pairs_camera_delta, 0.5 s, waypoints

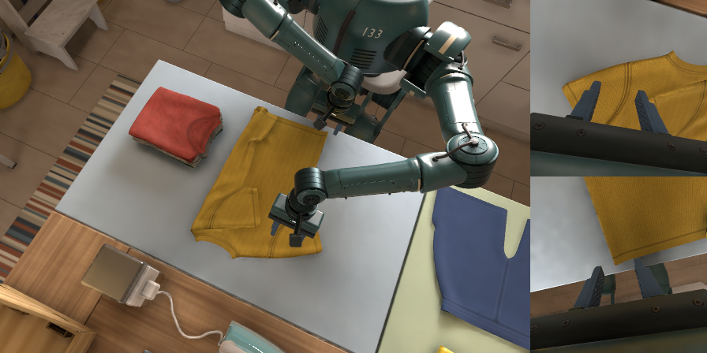R 175 -140 1050, -6 35 93, -91 -41 10, 44. L 51 143 907, -19 59 78, -90 -42 10, 51. Base. Camera 978, 2 -37 -93

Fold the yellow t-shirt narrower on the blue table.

R: position x=-1 y=+1 z=+5 | L: position x=+55 y=+18 z=+14 rotation rx=+1.2 ry=+0.7 rz=-0.2 grip=-4 | base forward=+0 left=+0 turn_left=+0.0
